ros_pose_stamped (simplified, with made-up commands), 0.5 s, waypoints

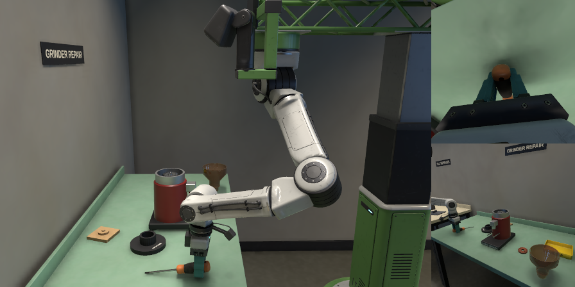R 560 151 27, 4 0 -100, 12 99 0, 32. Base. Camera 541 1062 640, -3 -97 -24, -100 3 0
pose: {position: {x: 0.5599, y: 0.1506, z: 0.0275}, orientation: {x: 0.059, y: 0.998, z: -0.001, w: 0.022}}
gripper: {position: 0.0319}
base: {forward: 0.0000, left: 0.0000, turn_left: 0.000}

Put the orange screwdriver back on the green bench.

pose: {position: {x: 0.5586, y: 0.1507, z: 0.0164}, orientation: {x: 0.059, y: 0.998, z: 0.003, w: 0.000}}
gripper: {position: 0.0559}
